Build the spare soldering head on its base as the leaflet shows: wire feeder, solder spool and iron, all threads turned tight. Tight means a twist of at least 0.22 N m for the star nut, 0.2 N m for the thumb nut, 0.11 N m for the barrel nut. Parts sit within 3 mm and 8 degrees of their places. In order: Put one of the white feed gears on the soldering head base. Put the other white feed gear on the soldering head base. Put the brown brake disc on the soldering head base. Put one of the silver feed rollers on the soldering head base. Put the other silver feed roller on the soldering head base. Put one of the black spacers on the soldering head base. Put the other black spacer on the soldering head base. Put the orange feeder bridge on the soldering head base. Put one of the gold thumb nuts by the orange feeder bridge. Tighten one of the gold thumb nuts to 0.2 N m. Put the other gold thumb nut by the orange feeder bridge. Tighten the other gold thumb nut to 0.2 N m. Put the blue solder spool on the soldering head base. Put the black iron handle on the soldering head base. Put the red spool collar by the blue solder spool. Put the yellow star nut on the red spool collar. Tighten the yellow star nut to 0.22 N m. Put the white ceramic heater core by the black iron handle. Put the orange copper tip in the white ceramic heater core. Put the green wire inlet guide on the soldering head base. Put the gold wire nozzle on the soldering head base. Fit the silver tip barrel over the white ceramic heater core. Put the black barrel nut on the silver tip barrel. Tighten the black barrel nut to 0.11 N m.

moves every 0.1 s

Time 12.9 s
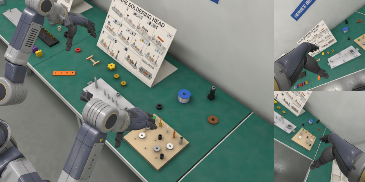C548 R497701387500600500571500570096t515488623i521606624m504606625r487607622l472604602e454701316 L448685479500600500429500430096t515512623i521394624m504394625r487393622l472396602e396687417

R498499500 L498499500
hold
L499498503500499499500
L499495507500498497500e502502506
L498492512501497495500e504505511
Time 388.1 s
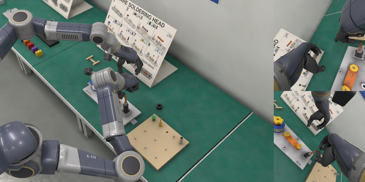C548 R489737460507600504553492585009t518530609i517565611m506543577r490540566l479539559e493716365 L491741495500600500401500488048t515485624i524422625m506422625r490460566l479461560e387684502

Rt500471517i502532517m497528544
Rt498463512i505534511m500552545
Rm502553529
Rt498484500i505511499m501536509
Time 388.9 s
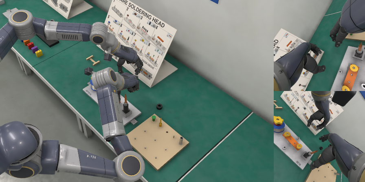C548 R489737460507600504553492585096t516488623i524605624m506606625r490540566l479539559e493716365 L491741495500600500401500488048t515485624i524422625m506422625r490460566l479461560e387684502

R502501499t499511501i500485501m500488500 L487498505500497500500
R503502498500499500500t499515501i500485501m500488500 L473496511500493500500
R505503497t500513500i500489500m500488500 L458493519500490500500e464484515
R507504496500499501500t500511500i500489500m500488500 L447491524500487500500e454480515
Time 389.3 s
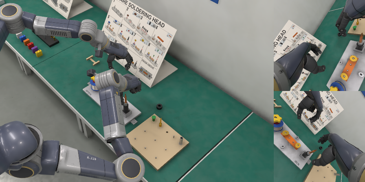C548 R491739460507600504552493585071t515504624i524589626m506592625r490540566l479539559e492717364 L477739501500600500403500476048t515485624i524422625m506422625r490460566l479461560e377680506

R509505496499498501500t500512500i500489500m500488500 L443491525500486500500e449482512
R511507495499498501500t500514500i500489500m500488500 L442491526499485501500
R514508494500498501500t500512500i500488500m500488500 L442492526499485501500e447503508
R516509494500497501500t500510500i500489500m500488500 L442492526500486501500e446518507
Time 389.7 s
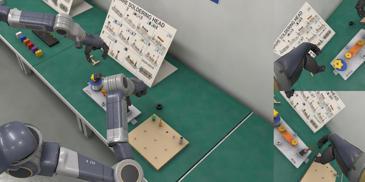C548 R497742457505600503549495587042t515519624i524574626m506576625r490540566l479539559e492719360 L451735512500600500411500455048t515485624i524422625m506422625r490460566l479461560e352675510

R516509493499497501500t500508500i500494500m500493500 L442491526500485501500e449519502
R516509493499497501500t500502500i500496500m500495500 L442490527500485501500
R517510493499497501500t500503500m500497500 L442491527500485500500
R517510493500497501500t500503499i500497499m500497499 L442491526500485500500
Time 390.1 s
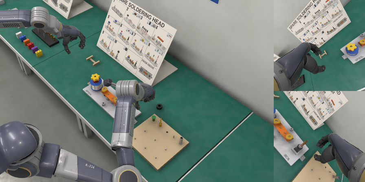C548 R505747455503600502544497590030t515524625i524568626m506569625r490540566l479539559e491721356 L425731524501600500424501435048t515485624i524422625m506422625r490460566l479461560e328680508

R517510492500497501500t500502500i500500499m500498500 L442491526500486501500e455494482
R517509493499497501500 L443491526500486501500e457493479
R516509494499497501500i500501500 L444491525500486501500e462496478
R514510494500498501500 L447492524499486501500e468498479
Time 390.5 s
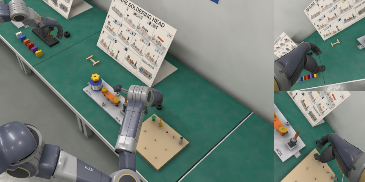C548 R512752452501600501540499592028t515525624i524568625m506568625r490540566l479539559e490722354 L400727536500600500439500420048t515485624i524422625m506422625r490460566l479461560e308678499

R512510494500498501500 L457493519499489500500e476498482
R511509495499498500500 L470495513500492500500
R508508496 L485497506
R506507497500499501500
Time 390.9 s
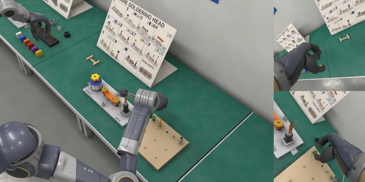C548 R516756450501600500538500592028t515525625i524568625m506568625r490540566l479539559e489724353 L389726541500600499448500415048t515485624i524422625m506422625r490460566l479461560e300677492

R504506497 L499499499
R502505498
hold
hold
hold
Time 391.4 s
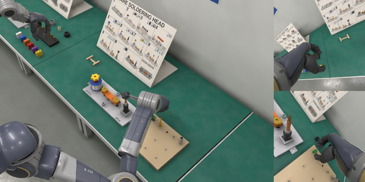C548 R518758450500600500538500593028t515525625i524568625m506568625r490540566l479539559e489725352 L389726541500600499448499415048t515485624i524422625m506422625r490460566l479461560e300677492

hold
hold
L501499499
hold
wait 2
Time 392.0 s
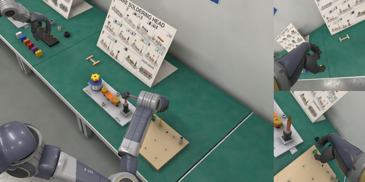C548 R518758450500600500538500593028t515525625i524568625m506568625r490540566l479539559e489725352 L389726541500600499448499415048t515485624i524422625m506422625r490460566l479461560e300677492

R500508499e499501499
R500516498500499500500e497505498
R500519498e496508499 L500500498
R499517499
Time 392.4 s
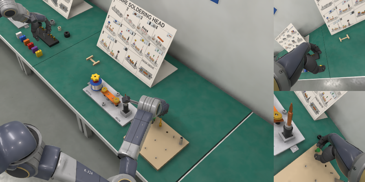C548 R518764450500600500537500593028t515525625i524568625m506568625r490540566l479539559e488727352 L389726540500600499448499415048t515485624i524422625m506422625r490460566l479461560e300677492

R500509499 L500499499
hold
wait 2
Rt500506500i500497501m500495500
hold
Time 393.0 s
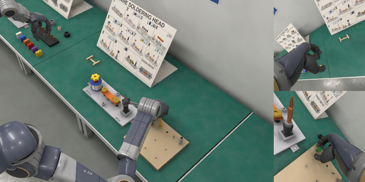C548 R518766450500600500537500593027t515526625i524568625m506567625r490540566l479539559e487728352 L389726541500600499448499415048t515485624i524422625m506422625r490460566l479461560e300677492

Ri500496500m500495500
Rt500505500i500494500m500495500
Rt500505500i500494500m500495500
Ri500495500m500495500
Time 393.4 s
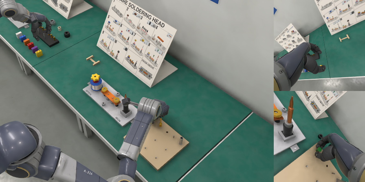C548 R518766450500600500537500593013t515533625i524562626m506560626r490540566l479539559e487728352 L389726541500600499448499415048t515485624i524422625m506422625r490460566l479461560e300677492

Rt500505500i500494500m500495500
Rt500505500i500494500m500495500
Rt500505500i500494500m500495500
Rt500502499i499497499m500499499
